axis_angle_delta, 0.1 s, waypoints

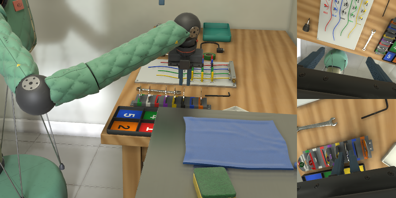R 832 -373 93, 1 25 -97, 100 -8 -1, 14. L 741 -75 318, 0 0 -100, 0 -100 0, 110. Camera 789 -1730 606, -5 92 -39, 100 6 1

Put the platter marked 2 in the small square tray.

right position: 0.4 0.0 0.1; rotation: -0.35 0.35 -0.87 5.2; gripper: 5.4
left position: 0.0 0.1 0.0; rotation: -0.82 -0.57 -0.05 0.1
